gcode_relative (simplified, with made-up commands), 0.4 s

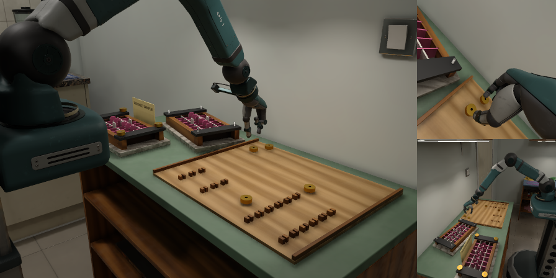R 698 74 896, 0 0 -100, 100 9 0, 21, tips 15 22 124, 15 72 125, 6 44 74. Base. Camera -125 -663 1254, 61 72 -33, 76 -65 -1

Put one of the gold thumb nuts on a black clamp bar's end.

G91 G1 X-0.5 Y-0.3 Z-5.6 A0.1 B-0.1 C0.0 S21.4
